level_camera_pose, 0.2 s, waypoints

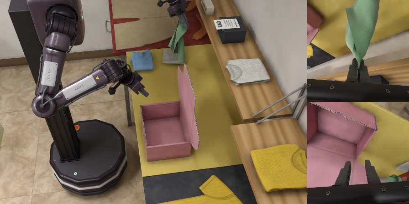R -54 1126 1053, 49 85 19, -55 13 83, 31. L 155 1020 1416, 44 83 -33, 54 4 84, 2. Base. Camera 1397, -1 75 66, 100 1 0
R487782513549585519445513583031 L539755604544583467554504584002 B500500500

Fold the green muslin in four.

R490785527550581532438507578034 L539755604544583467554504584000
